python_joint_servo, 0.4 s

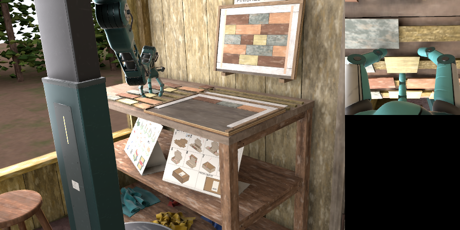R joints -34 33 79 13 -74 161, 511 320 17, 0 0 -100, -59 -81 0, 80, tips 0 -48 152, 42 24 152, -42 24 152. Torso joints 617. Base. Camera -708 -1062 452, 67 68 -29, 69 -72 -8
arm.servo_j([-0.593, 0.573, 1.381, 0.230, -1.296, 2.804])
arm.gripper.move(0.080)
arm.move_thumb(0.000, -0.048, 0.152)
arm.move_index(0.042, 0.024, 0.152)
arm.move_middle(-0.042, 0.024, 0.152)
torso.move(0.617)
base.move(0.000, 0.000, 0.000)

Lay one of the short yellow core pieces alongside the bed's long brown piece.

arm.servo_j([-0.593, 0.572, 1.382, 0.230, -1.294, 2.803])
arm.gripper.move(0.061)
arm.move_thumb(0.000, -0.040, 0.152)
arm.move_index(0.035, 0.020, 0.152)
arm.move_middle(-0.034, 0.020, 0.152)
